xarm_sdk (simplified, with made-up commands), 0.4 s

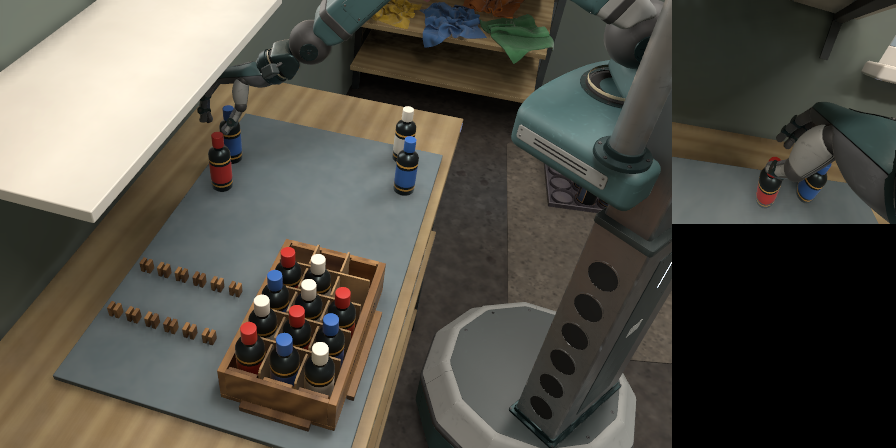R 523 569 970, -5 51 -86, 94 31 12, 33, tips 15 23 125, 22 71 126, 4 70 125. Base. Camera -409 1058 1690, 55 -47 -69, -62 -78 4
arm.set_servo_cartesian([522.8, 568.6, 970.1, 172.0, -29.7, 112.0])
arm.set_gripper_position(292)
arm.move_thumb(15.1, 22.8, 124.9)
arm.move_index(21.6, 71.1, 126.0)
arm.move_middle(4.0, 70.3, 125.3)
base.move(0.0, 0.0, 0.0)

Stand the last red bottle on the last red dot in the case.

arm.set_servo_cartesian([521.6, 568.4, 942.8, 172.0, -29.7, 112.0])
arm.set_gripper_position(155)
arm.move_thumb(15.1, 30.8, 123.9)
arm.move_index(21.2, 62.0, 125.6)
arm.move_middle(4.0, 63.2, 125.4)
